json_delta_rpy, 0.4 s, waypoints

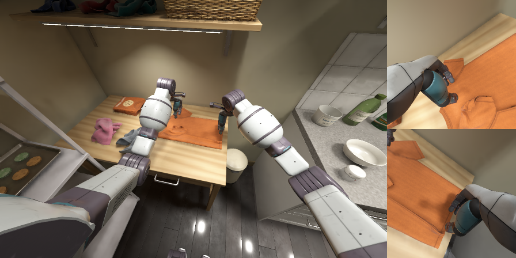R 724 -40 895, -35 0 -94, 94 0 -35, 35, tips 21 30 153, 30 86 155, 6 86 154. L 801 273 900, -26 1 -97, -97 0 26, 34, tips 21 -31 153, 30 -86 154, 6 -86 155. Base. Head 12 48. Camera 150 16 1507, 66 14 -74, 21 -98 0

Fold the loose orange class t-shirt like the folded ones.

{"right": {"position": {"x": 29.4, "y": 0.0, "z": 10.0}, "rotation": {"roll": 0.1, "pitch": -9.1, "yaw": 0.0}, "thumb": {"thumb_x": 0.2, "thumb_y": 0.3, "thumb_z": 0.1}, "index": {"index_x": 0.0, "index_y": -0.4, "index_z": 0.0}, "middle": {"middle_x": 0.0, "middle_y": -0.5, "middle_z": 0.0}}, "left": {"position": {"x": 30.2, "y": -0.3, "z": 10.4}, "rotation": {"roll": 0.0, "pitch": -7.7, "yaw": 0.0}, "thumb": {"thumb_x": 0.4, "thumb_y": -0.2, "thumb_z": 0.0}, "index": {"index_x": 0.0, "index_y": -0.1, "index_z": 0.0}, "middle": {"middle_x": 0.0, "middle_y": 0.8, "middle_z": 0.0}}, "base": {"forward": 0.0, "left": -0.1, "turn_left": 0.0}}
